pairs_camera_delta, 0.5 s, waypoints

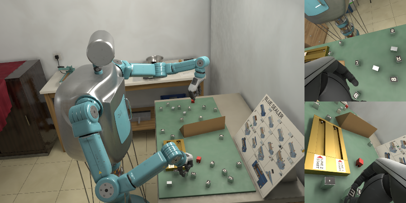R 152 326 1173, 10 87 48, 65 -42 63, 7, tips 15 32 124, 16 63 125, 6 44 70. L 276 -35 1580, 35 65 67, 69 -67 28, 23, tips 15 -21 125, 16 -73 125, 6 -43 75. Base. Camera 912, -10 -87 -48

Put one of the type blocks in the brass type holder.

R: position x=-7 y=-68 z=+53 rotation rx=+0.1 ry=+28.1 rz=+21.1 grip=-7 thumb thumb_x=+1 thumb_y=+18 thumb_z=-6 index index_x=+2 index_y=-17 index_z=-5 middle middle_x=+0 middle_y=+0 middle_z=-6 | L: position x=+0 y=+0 z=+0 thumb thumb_x=+0 thumb_y=+0 thumb_z=+0 index index_x=+0 index_y=+0 index_z=+0 middle middle_x=+0 middle_y=+0 middle_z=+0 | base forward=+0 left=+0 turn_left=+0.0
